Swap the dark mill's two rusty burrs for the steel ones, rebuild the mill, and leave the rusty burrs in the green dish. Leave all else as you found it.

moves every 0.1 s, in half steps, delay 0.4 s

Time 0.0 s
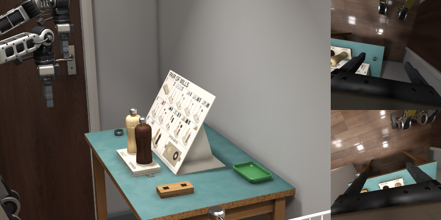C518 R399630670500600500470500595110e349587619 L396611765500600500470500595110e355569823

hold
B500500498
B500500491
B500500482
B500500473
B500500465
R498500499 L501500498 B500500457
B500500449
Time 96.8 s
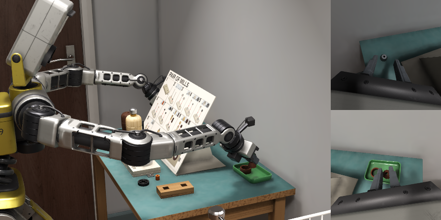C518 R569681653554567551569501427018e476641590 L508684792574567489485500401046e398635780

R506540499
R506542499
R501528498
R500512500
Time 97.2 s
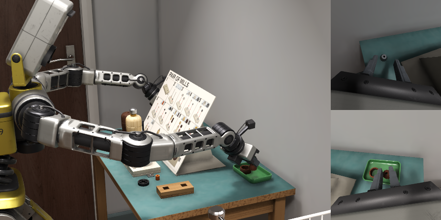C518 R569683653554567551569501427018e476641590 L508684792574567489485500401046e398635780

hold
R500500500
hold
L503502499
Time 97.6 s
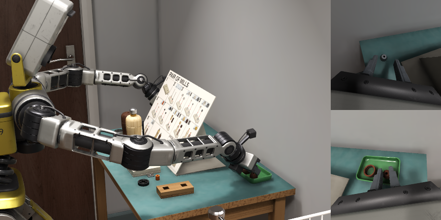C518 R570689653554567551569501427018e476644592 L508684792574567489485500401046e398635780

L517512504
L531526503
L534532498
L530526498
L517516499
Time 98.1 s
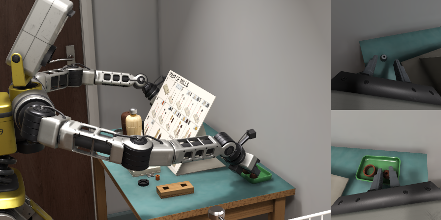C518 R570689653554567551569501427018e476644592 L509685792574567489485500401046e400636779

hold
hold
L499500502502500501463
L500500500
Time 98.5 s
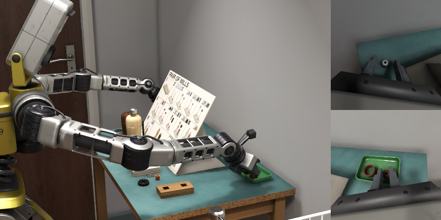C518 R570689653554567551569501427018e476644592 L515690791573567488485499401046e408640773

hold
hold
hold
hold
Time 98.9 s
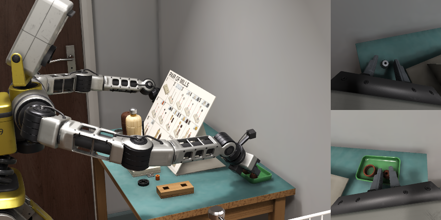C518 R570689653554567551569501427018e476644592 L515690792573567489485500401018e408640773

R500500500500500500511 L497472501
L491446499
L466436494e451452535
L435444489500498500500
L414450485
R498496499 L405454482498498499500
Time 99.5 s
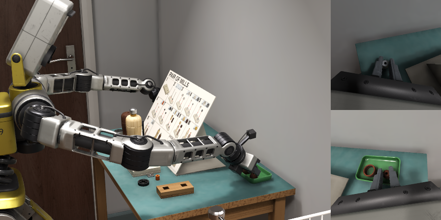C518 R570689653554567551569501427029e476644592 L515686792573567489485500401017e406637775

R489484488 L403458481497498501500
R476470475 L405458477499498502500
R464456456 L409454468500496500500
R457450441 L417450456500496500500
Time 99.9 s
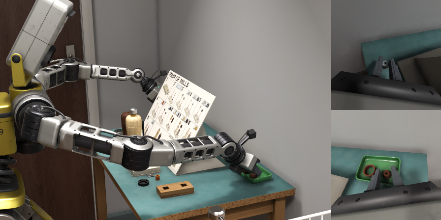C518 R570689653554567552569501427029e476645592 L500675789574567491487501401017e386627785

R458450428 L431448441499498502500
R463456421500500500540e463474424 L446448429499498502500
R464460420500500500540e457472427 L465448418500496500500
R464460420500498500540 L480450409500496500500
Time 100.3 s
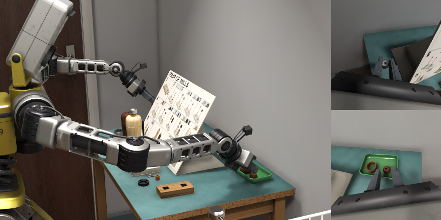C518 R564682646554567551568501427029e472640577 L480665784574567493490500401017e365625787

R464460420500498500540 L496454402
R465460421500500500533 L504458401499498502500
R465460421 L509458401500496500500e559464497
R468462425 L511458402e566458493
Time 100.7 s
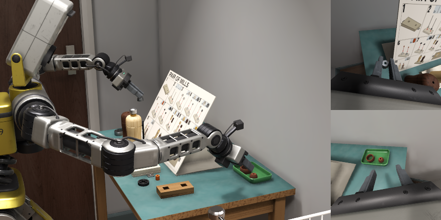C518 R555672629554567551568500427069e463635561 L470654768574567495493500400017e359623787

R474468441 L511458402500498500500e572454487
R481478459 L511460402e578450479
R491490477 L511462402500496500500
L510466399
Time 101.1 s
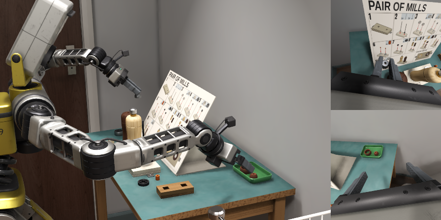C518 R547664611555566551568500427110e452631550 L470644746574567496495500400017e371616786

L511472398498496499500
L514478397e583446441
R500500500 L514486397500498500500
L512496396500498500500
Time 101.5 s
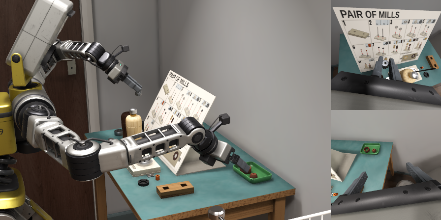C518 R544659604554566551569500427110e448630547 L472636724574567498497501400017e389605780

L513508394500496500500
L514518397
L513528409500498500500e563484417
L511536424498498499500
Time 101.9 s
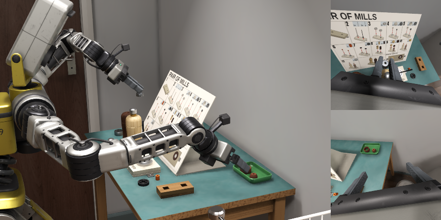C518 R544660604554567551569500427110e448630547 L475632705574567500499500400017e403596770

L507544452
L501548479
L499530497
hold
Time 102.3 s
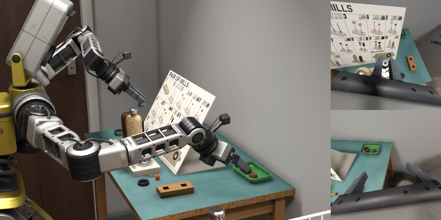C518 R544659604554567551568500427110e448630547 L478637681574567502502501400017e422591748

hold
L500500500
L500502500
L500506500
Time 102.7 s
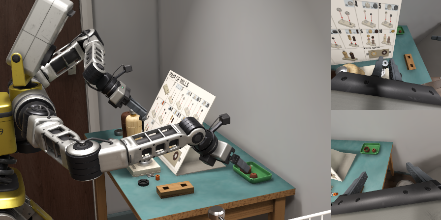C518 R544660604554567551569500427110e448630547 L479644676574567501502500400017e425594745

L500512500
L500514500
L500514500
L500514500
L500514500
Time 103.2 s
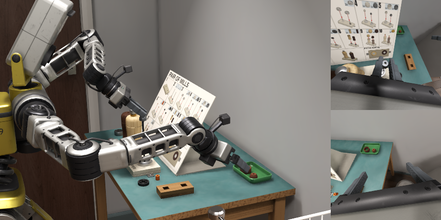C518 R544659604554567551569500427110e448630547 L479645676574567501502500400017e425595745

L500508500
L500506500
L500506500501500503500
hold
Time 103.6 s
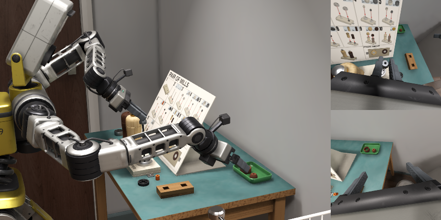C518 R544659604554567551569500427110e448630547 L478648676574567501502500400017e426596745

hold
L500504500
L500502500
hold
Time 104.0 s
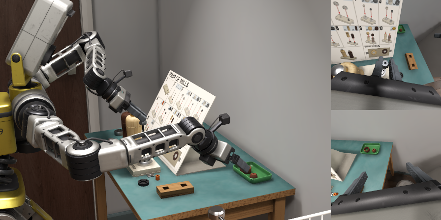C518 R544659604554567551569500427110e448630547 L478648676574567502502500400017e426596745

L498502499
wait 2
L501500498
hold
L503500499
hold
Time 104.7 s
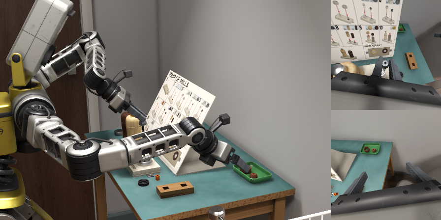C518 R544660604554567551569500427110e448630547 L478649676574567502502500400017e426596745

L503500499
hold
L503500502
hold
L501500503
hold
L499500502
hold
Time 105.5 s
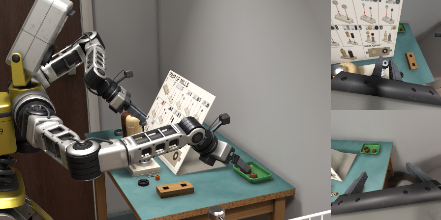C518 R544659604554567551569500427110e448630547 L479649676574568502502500400017e426596745

L500502500
L501502498
hold
hold
L500526500e504504493
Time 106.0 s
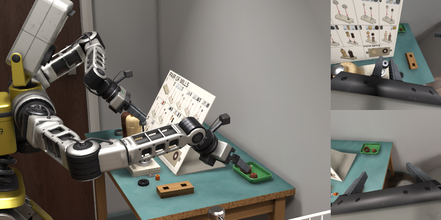C518 R544659604554567551569500427110e448630547 L478649676574567501502500400017e426597745

L500552500
L500570500
L500576500
L500580500
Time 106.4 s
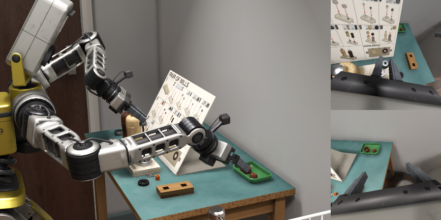C518 R544659604554567551569500427110e448630547 L478649676574567502502500400017e427597745

L500580500e520544487
L500576500e518540488
L500566500
L500548500
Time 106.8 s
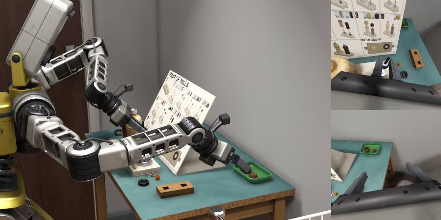C518 R544659604554567551569500427110e448630547 L478663676574567502502500400017e430603744

L500528500
L500512500
hold
hold
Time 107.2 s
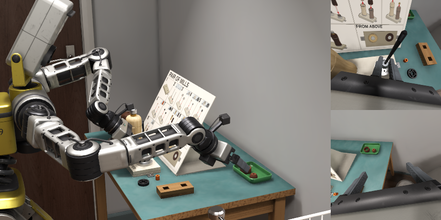C518 R544659604554567551569500427110e448630547 L478679676574567502502500400017e434613741

L500502500500500500512
hold
L500500500
hold
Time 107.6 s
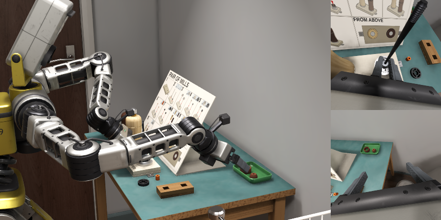C518 R544659604554567551569500427110e448630547 L478683676574567502502500400017e435615741

L496496500
L479482499
L464462501500500500530
L465434503500504500500e481452514
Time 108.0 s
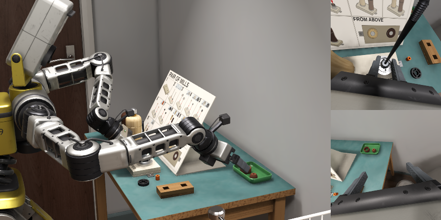C518 R544659604554567551569500427110e448630547 L478683676574567502502500400029e435616741

L478414508500506500500e469436525
L498402511500510500500e459436538
L513398513500512500500e451444542
L521396516500514500500e449450543
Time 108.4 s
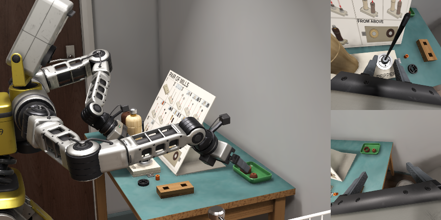C518 R544659604554567551569500427110e448630547 L473677676574567501502500400058e434613742

L520396517500514500500
L518398524500514500500
L513404535500516500500
L504420557500516500500
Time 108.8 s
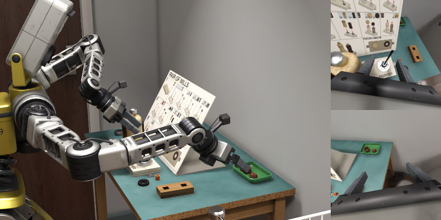C518 R544660604554567551569500427110e448630547 L473656679574567495494500400059e426600749

L492440578500516500500
L481466592500516500500e411526576
L475486598500516500500
L471496600501514498500
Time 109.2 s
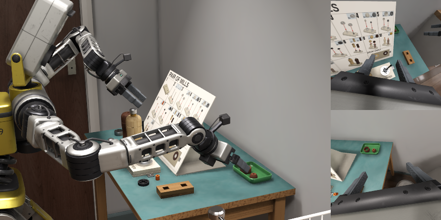C518 R544660604554567551569500427110e448630547 L476632688573567486481500402059e410593763

L471502600500514500500
L468504601502514501500
L469504599502514501500
L469516596500514500500
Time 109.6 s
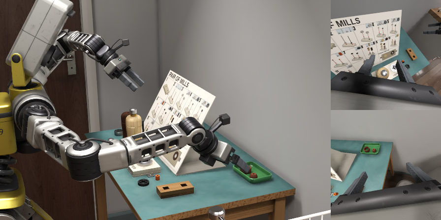C518 R544659604554566551569500427110e448630547 L471627709571567477470500405059e390602778

L467534593500516500500
L464552582500516500500
L465568570502516501500
L465580558503514499500
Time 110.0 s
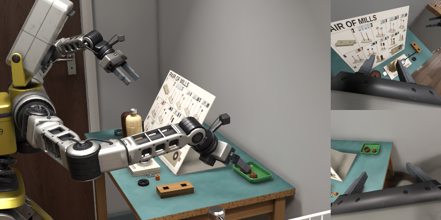C518 R544659604554566551569500427110e448630547 L464629730568567470460500408059e371614786

L466586549501514498500
L466590545500514500500
L468592546502514501500
L466592545502514501500
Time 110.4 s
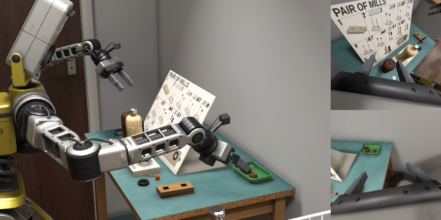C518 R544659604554567551569500427110e448630547 L457643746564567462450500414059e354624786

L465590547500514500500
L466590545500514500500
L467586543502512501500
L473570535502510501500
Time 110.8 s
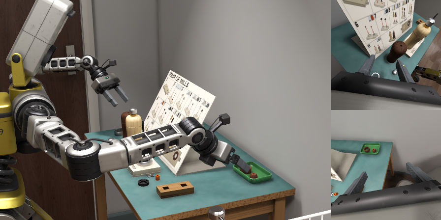C518 R544659604554567551569500427110e448630547 L450663756560567456441500420059e345628784

L481550526501508498500
L491528513
hold
hold
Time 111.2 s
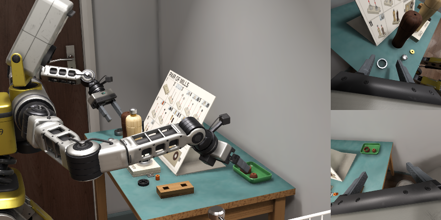C518 R544659604554567551569500427110e448630547 L443681765555567451434500425059e342629783

hold
hold
hold
hold
hold
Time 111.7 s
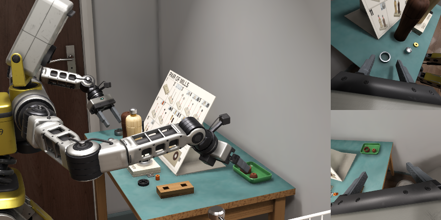C518 R544659604554567551569500427110e448630547 L442685767555567450432500426059e342629783

L513514491
L524528482
L526532478
L522526481
L512516489
L505506496499500502500
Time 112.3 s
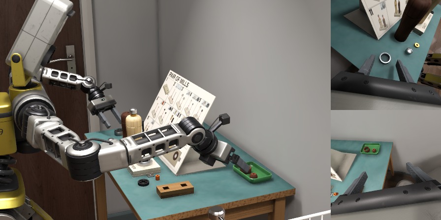C518 R544659604554567551569500427110e448630547 L444687765555567450432500426059e345629784

hold
L500498500500500500467
hold
hold
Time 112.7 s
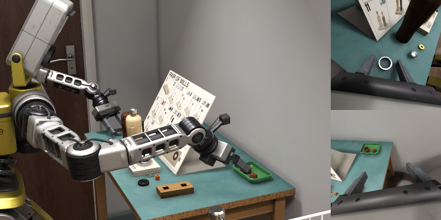C518 R544659604554567551569500427110e448630547 L447691762555567450432500426059e349630785

hold
hold
hold
L500472500
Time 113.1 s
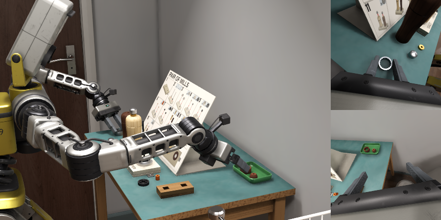C518 R544659604554567551569500427110e448630547 L447691762555567450432500426037e349630785

L503442499
L515418495500494500500
L530406491500488500500
L539400487500484500500
L544402483500482500500
L547406475500480500500
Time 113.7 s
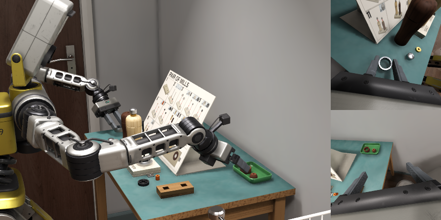C518 R544659604554567551569500427110e448630547 L448683762555567450433500426036e347629785

L547412464500478500500
L547428445500478500500
L545446427498478499500e559476505
L542464413498478499500e564472503
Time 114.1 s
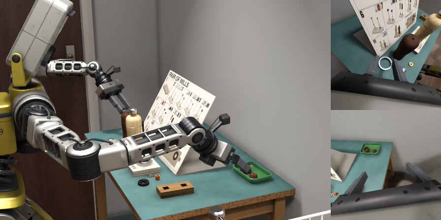C518 R544659604554567551569500427110e448630547 L456662759561567458443500418036e352627786

L537478405498480499500e575470498
L537488402500480500500
L537490402500480500500
L535490401498480499500
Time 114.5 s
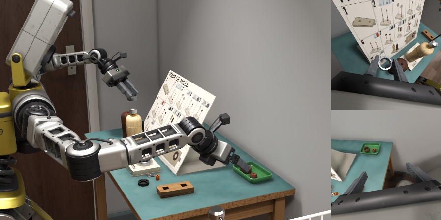C518 R544659604554567551568500427110e448630547 L466647746567567468457500410036e365622787

L534490403498480499500
L532488402497480501500e612460448
L531488401499480502500e609452434
L522484400500480500500e602454423
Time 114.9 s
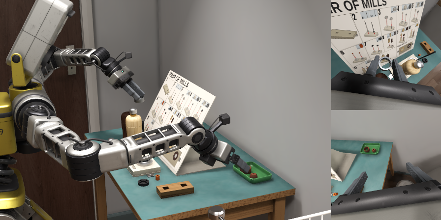C518 R544659604554567551568500427110e448630547 L474644724571567479470501404036e386616784

L510480399500480500500e590456415
L497474401498482499500e576454408
L487474406498482499500
L484494425500486500500
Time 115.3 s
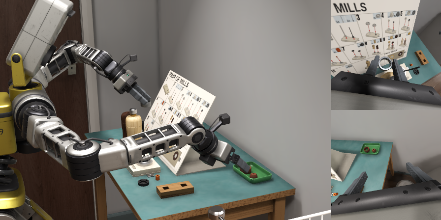C518 R544659604554567551568500427110e448630547 L481642703573568489485500401036e410606770

L487522446500490500500
L492558471
L497588491
L500604500e523546491
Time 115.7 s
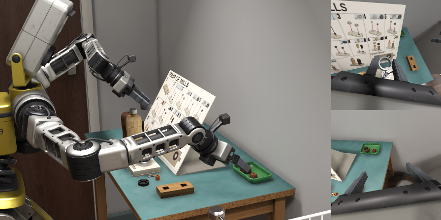C518 R544659604554567551568500427110e448630547 L480637684574567498498500400036e421599755

L500608500500500500500
L498608499
L498604499
L499582502e514546490
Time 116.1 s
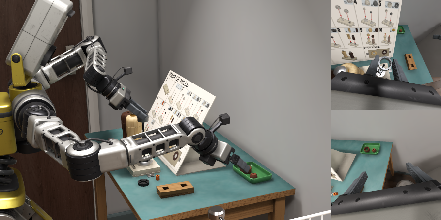C518 R544659604554567551569500427110e448630547 L479652676574567502502500400036e429604746

L497558501e509532494
L498530499e505516496
L500510500
hold
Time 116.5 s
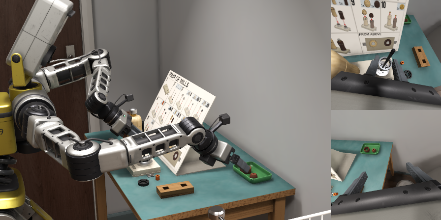C518 R544660604554567551569500427110e448630547 L479674676574567502502500400036e434617744

hold
L500504500
L500510500
L500514500
